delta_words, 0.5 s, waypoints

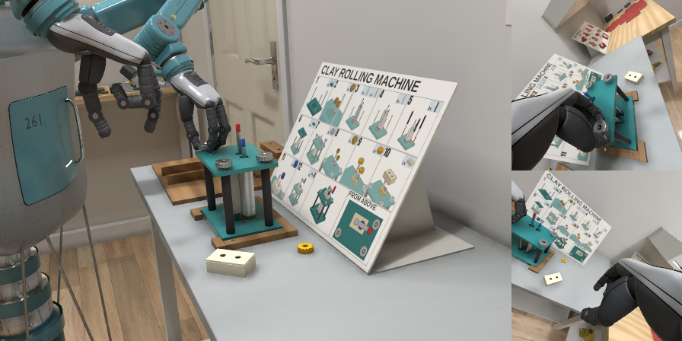R -170 130 660, 0 100 0, 100 0 8, 24, tips 15 19 125, 15 74 125, 6 43 74. L -114 244 995, 0 100 0, -83 0 55, 19, tips 16 -29 124, 24 -64 125, 6 -63 125. Base. Camera 393, -2 29 96, 100 8 0

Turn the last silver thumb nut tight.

R right 0 tipaway 0 open 1t500500500m500501500 L right 1 up 1 away 1 cw 44 close 15t500483494i499510497m500509497 B500500500
